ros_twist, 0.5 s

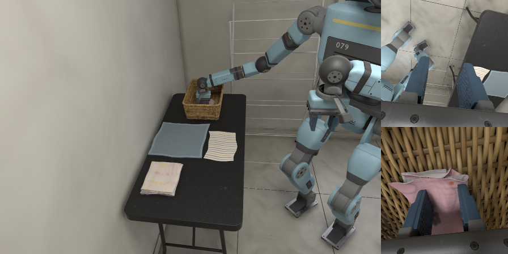R 370 -790 763, -1 1 -100, 71 -70 -1, 36. L 635 182 1272, 0 0 -100, 71 -71 -1, 40. Camera 1287 515 1783, -41 -69 -60, -82 57 -9

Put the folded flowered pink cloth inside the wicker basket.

right_twist: {linear: {x: 0.002, y: 0.000, z: 0.025}, angular: {x: 0.00, y: 0.00, z: 0.00}}
right_gripper: {position: 0.036}
left_twist: {linear: {x: 0.000, y: 0.000, z: 0.000}, angular: {x: 0.00, y: 0.00, z: 0.00}}
left_gripper: {position: 0.040}
